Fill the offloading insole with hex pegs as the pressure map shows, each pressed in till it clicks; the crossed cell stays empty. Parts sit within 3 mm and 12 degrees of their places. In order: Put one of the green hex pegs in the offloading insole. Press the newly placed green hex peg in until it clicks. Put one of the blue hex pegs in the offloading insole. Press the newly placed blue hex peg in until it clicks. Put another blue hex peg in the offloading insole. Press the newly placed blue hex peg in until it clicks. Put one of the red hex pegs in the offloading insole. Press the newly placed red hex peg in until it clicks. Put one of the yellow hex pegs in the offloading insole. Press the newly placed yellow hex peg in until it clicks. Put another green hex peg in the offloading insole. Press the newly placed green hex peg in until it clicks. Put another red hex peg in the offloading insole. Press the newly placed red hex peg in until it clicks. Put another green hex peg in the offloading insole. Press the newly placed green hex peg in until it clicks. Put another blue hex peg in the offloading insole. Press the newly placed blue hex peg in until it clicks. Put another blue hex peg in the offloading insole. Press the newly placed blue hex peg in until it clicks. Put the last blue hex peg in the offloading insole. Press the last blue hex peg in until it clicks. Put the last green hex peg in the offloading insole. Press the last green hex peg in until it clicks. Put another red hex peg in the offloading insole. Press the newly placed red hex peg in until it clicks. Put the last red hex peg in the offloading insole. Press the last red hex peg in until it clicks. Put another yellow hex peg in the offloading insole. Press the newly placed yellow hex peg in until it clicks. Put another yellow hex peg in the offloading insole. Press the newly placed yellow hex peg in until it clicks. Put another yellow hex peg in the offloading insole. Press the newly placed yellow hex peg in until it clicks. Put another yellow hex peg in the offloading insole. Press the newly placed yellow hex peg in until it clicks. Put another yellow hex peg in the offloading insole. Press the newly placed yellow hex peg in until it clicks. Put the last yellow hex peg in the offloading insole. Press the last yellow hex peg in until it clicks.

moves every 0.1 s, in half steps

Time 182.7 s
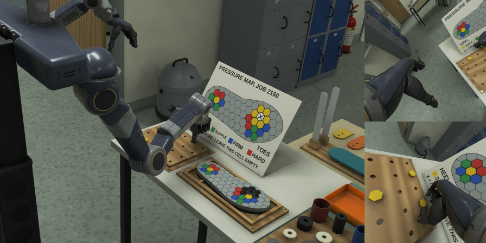C530 R524747645500600500512500599021t517522606i517572608m506543574r490540566l478540559e484712554 L450673687500600500424500435096t515512623i521394624m504394625r487393622l472396602e367666687

hold
R500498496
hold
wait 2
R501508497t501505500i501495500
R498516496
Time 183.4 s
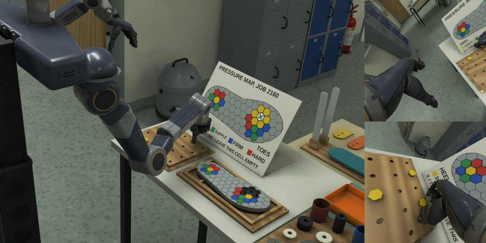C530 R525747645500600500512500599019t517523606i517571608m506543574r490540566l478540559e484712554 L450673687500600500424500435096t515512623i521394624m504394625r487393622l472396602e367666687

R498512496501502502500t500504500i500495500
R499504498t500502500i500495500
Ri501495500
Rt500502500i501495500
Rt500503500i501495500
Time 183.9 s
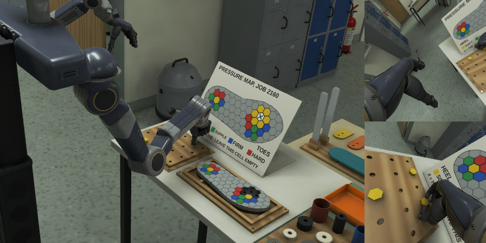C530 R524749644499600500513500599010t517527606i518562608m506543574r490540566l478540559e484712554 L450673687500600500424500435096t515512623i521394624m504394625r487393622l472396602e367666687

Rt500504500i500495500
Rt500502499i500498498
Rt501506497i501494496m500500498r500501498l501500498
Rt501510495i502490494m500500497r500500497
Rt500510495i502488494m500500497l501500497
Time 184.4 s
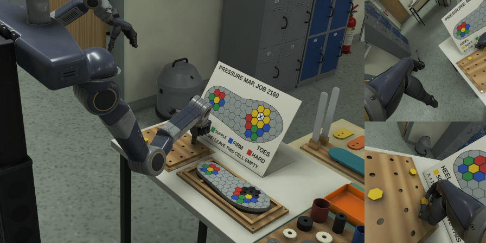C530 R524749644500600500513500599008t518530607i518562608m507543571r490540564l479540558e484712554 L450673687500600500424500435096t515512623i521394624m504394625r487393622l472396602e367666687

Rt500511495i502486493m500500497r500500497
Rm500500497r500500497l500500498
Ri503486493m500500497r500500497l500500498
R499490498m500500497r500500497l500500498
R499480498
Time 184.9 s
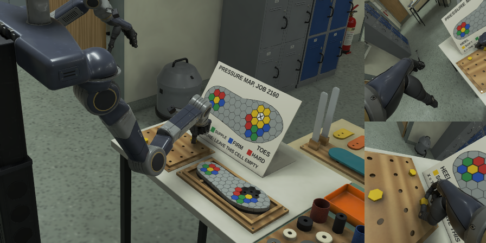C530 R524748645500600500513500599008t518530607i519561609m507544567r491540559l479540554e484712554 L450673687500600500424500435096t515512623i521394624m504394625r487393622l472396602e367666687

R501470497t500512494m500500497r499501497l500501498
R500464496
R505468485
R514476472500502500500m500501498r500501499l500501498
R526480452500504500500
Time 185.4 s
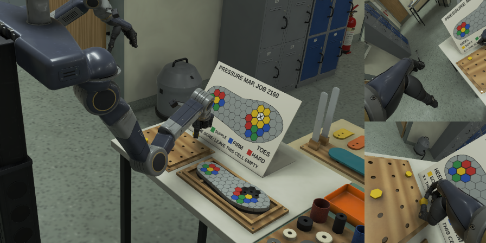C530 R527740640500600500514500599008t518530607i519562609m507544563r490541557l478541552e485712553 L450673687500600500424500435096t515512623i521394624m504394625r487393622l472396602e367666687

R535482433500504500500
R544490419500506500500r500501499
R550496412502506499500
R550498407501506502500
R552500407501506502500
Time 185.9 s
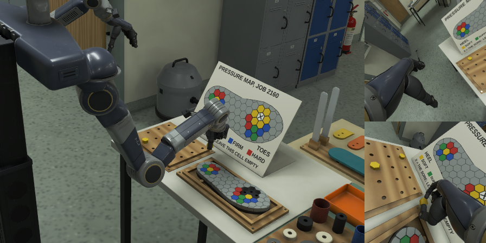C530 R540738617500600501520499598008t518530607i519562609m507545563r490542556l478542551e483715545 L450673687500600500424500435096t515512623i521394624m504394625r487393622l472396602e367666687

R552500407500508500500
R550500407500508500500
R550498407500506500500
R552498407500506500500
R553498408500506500500
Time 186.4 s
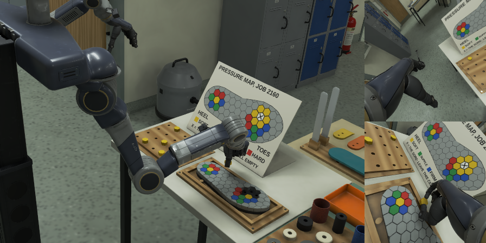C530 R554738591500600502526498596008t518530607i519562609m507545563r490542556l478542551e484715538 L450673687500600500424500435096t515512623i521394624m504394625r487393622l472396602e367666687

R550500407501508502500
R550500407500508500500
R549498410500506500500
R545502416500506500500
R540506425500506500500e525484472
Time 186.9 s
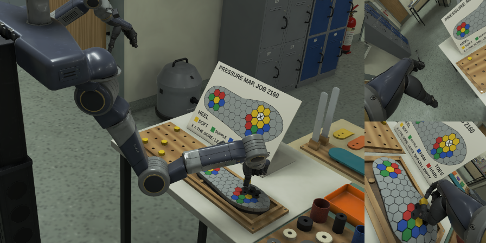C530 R568739567499600503533498594008t518530607i519562609m507545563r490542556l478542551e490711532 L450673687500600500424500435096t515512623i521394624m504394625r487393622l472396602e367666687

R533506440500504500500
R524504455500504500500
R514504470
R506504484
R501502493
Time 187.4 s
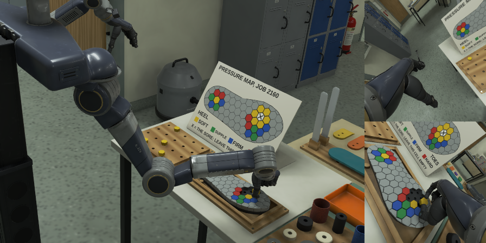C530 R573740558499600503535497594008t518530607i519562609m507545563r490542556l478542551e494708528 L450673687500600500424500435096t515512623i521394624m504394625r487393622l472396602e367666687

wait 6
R498498501
hold
hold
R497498499
hold
R499502498500502500500
R499510498500504500500
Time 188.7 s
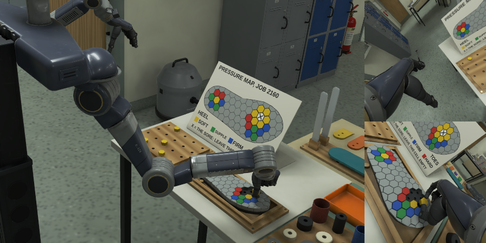C530 R573741558499600503535498594008t518530607i519562609m507545563r490542556l478542551e494709528 L450673687500600500424500435096t515512623i521394624m504394625r487393622l472396602e367666687

R499516498501504502500
R499516498
R499514498
R499512498
R499508498
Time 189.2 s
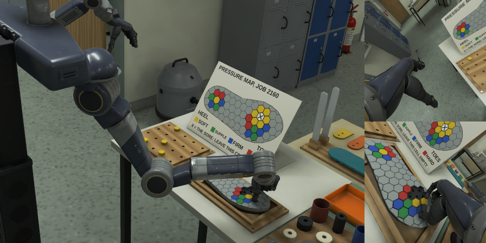C530 R573745558498600503537498593008t518530607i519562609m507545563r490542556l478542551e493709528 L450673687500600500424500435096t515512623i521394624m504394625r487393622l472396602e367666687

hold
hold
hold
hold
R499500498t500506497i500493496
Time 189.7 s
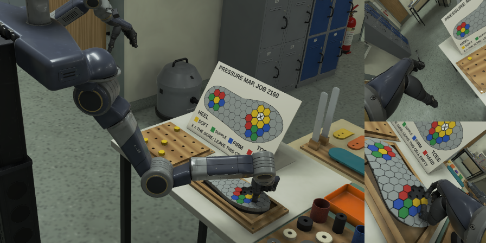C530 R573745558498600503537498593008t518530607i519562609m507545563r490542556l478542551e493709528 L450673687500600500424500435096t515512623i521394624m504394625r487393622l472396602e367666687

Rt499500500i500499500
R499498498t500498500i500501500
R499496498t500497500i501503500
R497490497499502498500t500496500i500504500
R495482493t499493500i499509500m500499503r500499502l500499501
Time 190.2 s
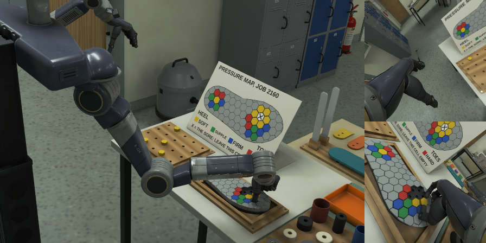C530 R573744557499600503538498593013t518527607i519565609m507545563r490542556l478542551e493709528 L450673687500600500424500435096t515512623i521394624m504394625r487393622l472396602e367666687

R490486482497500499500i498508499m500499506r500497503l501497503
R488494471495500498500m500500506r500499506l501498505
R490504476t500500499m500500506r500500504
R495510487m500500505r500500503l500500502
R497518493m500500504r500500502l500500502
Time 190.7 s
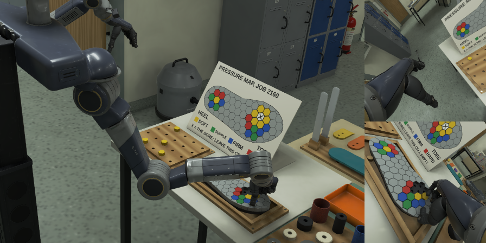C530 R571744552500600501538499593021t517522606i517572608m507544572r490540562l479539556e491710527 L450673687500600500424500435096t515512623i521394624m504394625r487393622l472396602e367666687

R497524497r500500502
R497528499498498501500i499500501r500500502l500500502
R495530498r500500502l500500502
R497526497r500500502
Rm500500501l501500502
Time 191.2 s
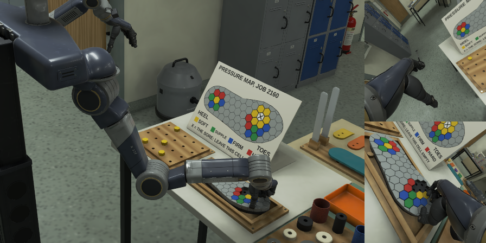C530 R571746552501600501537499593020t517523605i517572606m507544574r490540565l478539559e491710527 L449673687500600500424500435096t515512623i521394624m504394625r487393622l472396602e367666687

Rt500499502i499500503
hold
R497520497
R497502497t500499503i499501504
R495482498
R487476505t500499501
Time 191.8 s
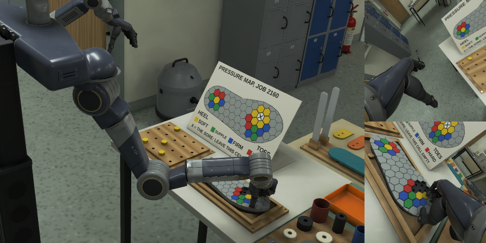C530 R571744552500600500537500593021t517521608i516572610m507544574r490540566l479539560e491711527 L450674687500600500424500435096t515512623i521394624m504394625r487393622l472396602e367666687

R475476517t500500499i500500499
R456480536500498500500i500500498
R440484549500496500500i500500498
R428492561500494500500i500500499
R420498568500492500500
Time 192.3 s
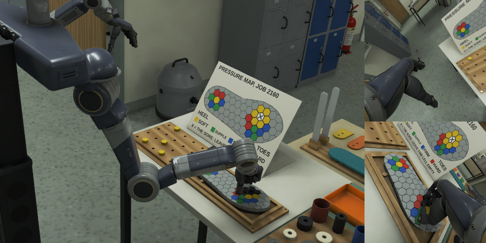C530 R558740563500600500535500594021t517521607i517572608m507544574r490540566l479539560e482716530 L450673687500600500424500435096t515512623i521394624m504394625r487393622l472396602e367666687

R418500569500492500500
R418498569500494500500
R417498570501494502500
R417500570501494502500
R418500569500494500500
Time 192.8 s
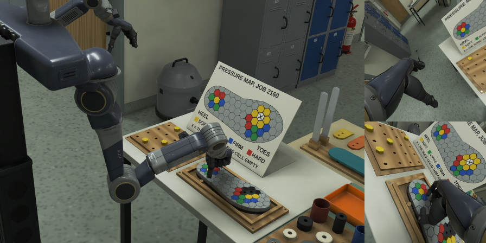C530 R535740583500600500529500596021t517522607i517572608m507544574r490540566l479539560e466721534 L450673687500600500424500435096t515512623i521394624m504394625r487393622l472396602e367666687

R418500569500494500500
R418500569501494502500
R418500569503494501500
R418500569502494499500
R418500567500494500500
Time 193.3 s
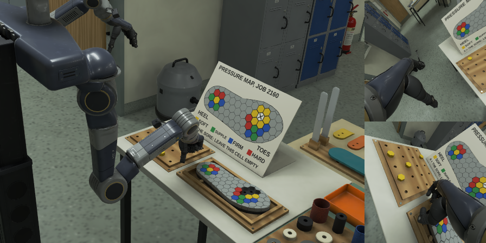C530 R513740603500600500523500597021t517522607i517572608m507544574r490540566l479539560e456723535 L450673687500600500424500435096t515512623i521394624m504394625r487393622l472396602e367666687

R424510562500494500500
R434520554500494500500
R447522544
R459520532503498501500
R474516520503498501500
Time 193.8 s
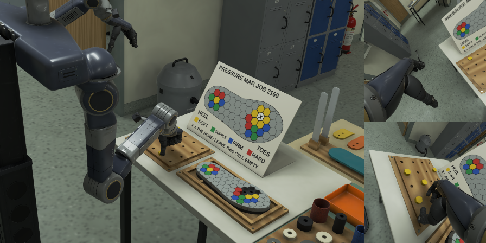C530 R496745618500600500519500598021t517522607i517572608m507544574r490540566l479539560e453723534 L450673687500600500424500435096t515512623i521394624m504394625r487393622l472396602e367666687

R486514508
R494508502
hold
hold
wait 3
R502498495
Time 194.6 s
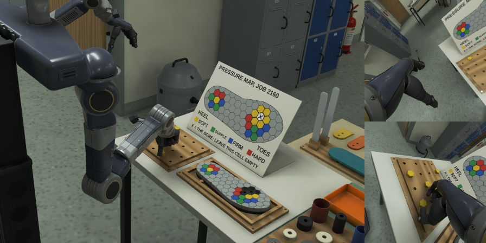C530 R494747620500600500519500598021t517522607i517572608m507544574r490540566l479539560e452723534 L450673687500600500424500435096t515512623i521394624m504394625r487393622l472396602e367666687

hold
hold
R499500498
hold
R499504498500498500500t501505500i501495500
R499514498500496500500
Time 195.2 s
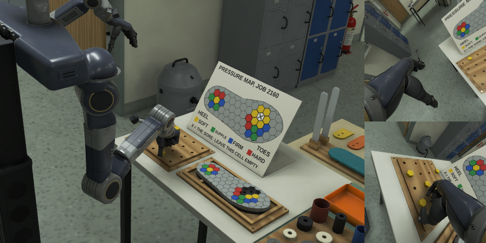C530 R495747619500600500518500598020t517522607i517571608m507544574r490540566l479539560e452723534 L450673687500600500424500435096t515512623i521394624m504394625r487393622l472396602e367666687

R499516498i500495500
Ri500495500
Rt500501500i501495500
Rt500502500i501495500
Rt500503500i501495500
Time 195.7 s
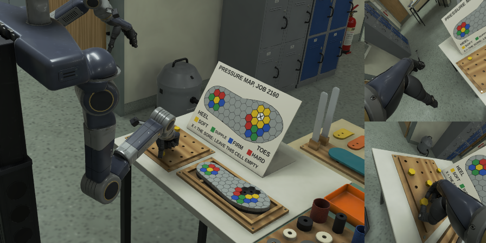C530 R495749619500600500517500599011t518527607i518563608m507544574r490540566l479539560e452723533 L450673687500600500424500435096t515512623i521394624m504394625r487393622l472396602e367666687

Rt500504500i500495500
Rt500501499i500498499
Rt500506497i501494496m500500497r500500498l500500498
Rt501510495i502490494r500500497l500500497
Rt501511495i502489494m500500497
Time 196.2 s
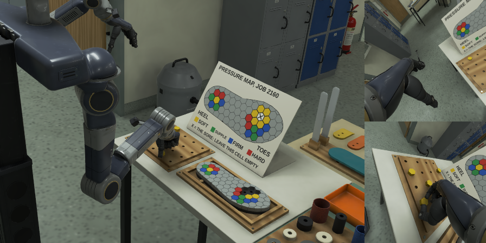C530 R494749619500600500517500599008t518529607i518562608m507544572r490540564l479539558e452723533 L450673687500600500424500435096t515512623i521394624m504394625r487393622l472396602e367666687

Rt501512494i503487493m500500497r500500497l501500497
Rm500500497r500500497
Rm500500497l501501498
Rm500500497r500500497l500500498
R499498498
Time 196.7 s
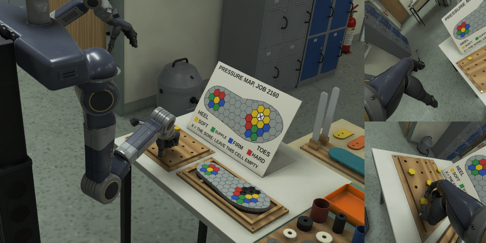C530 R495749619500600500517500599008t518530607i520562609m507544568r491540560l479540555e452723533 L450673687500600500424500435096t515512623i521394624m504394625r487393622l472396602e367666687

R499490498i500486493m500500497r500501497l500500498
R499480498
R499470498i501486492m500500497l500501498
R501464497m500501498r499501499
R511470491
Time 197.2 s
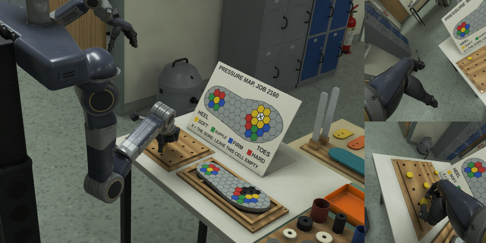C530 R495743619500600500517500599008t518530607i518562609m507544564r490541557l479540552e454723534 L450673687500600500424500435096t515512623i521394624m504394625r487393622l472396602e367666687

R525478481
R543480469500502500500r500501499l500501499
R560482457501504502500
R573488447501506502500
R581496440500506500500e527496497
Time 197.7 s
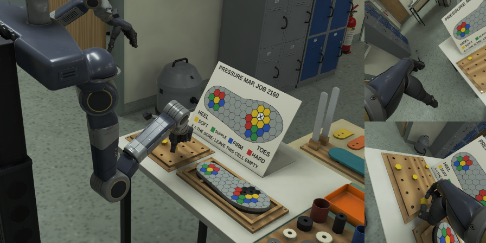C530 R508738610499600500520500598008t518530607i518562609m507545563r490542556l478541551e458723536 L450673687500600500424500435096t515512623i521394624m504394625r487393622l472396602e367666687

R585500438501506502500
R585500438501506502500
R583498439498506501500
R585498440498506501500
R585500440500506500500
